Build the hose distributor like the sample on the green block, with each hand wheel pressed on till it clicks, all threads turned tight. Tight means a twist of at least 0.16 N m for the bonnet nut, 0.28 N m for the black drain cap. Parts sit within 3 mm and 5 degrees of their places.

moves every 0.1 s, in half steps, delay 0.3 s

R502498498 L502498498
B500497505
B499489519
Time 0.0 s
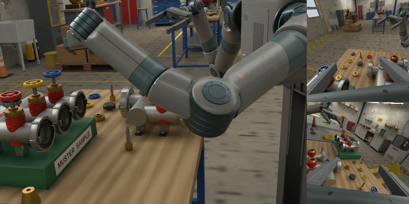C520 R496548635426524437433479571128e578610673 L449546512489534593599495514128e521563411

B498478538
B497468553
B497463561
R502500506 L502498506 B497462563
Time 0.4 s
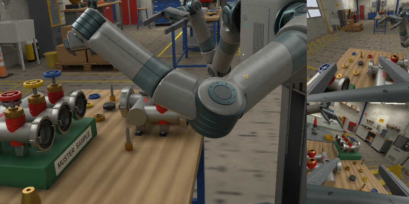C520 R492548632429525434430478568128e575610674 L449546509485534593598495517128e524563411

B497465560
B497471549
B498481533
B500492515
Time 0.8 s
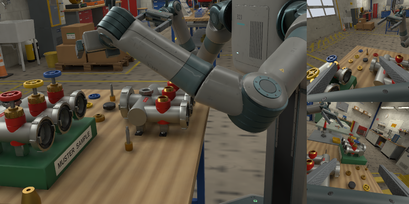C520 R475548627441524423419479555128e551610681 L455546497469534589594495535128e545563413

hold
hold
hold
hold
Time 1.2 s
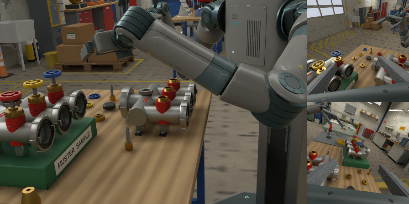C520 R468548622448524418415479548128e535609683 L459546492462534586591495542128e558563416

hold
hold
hold
hold
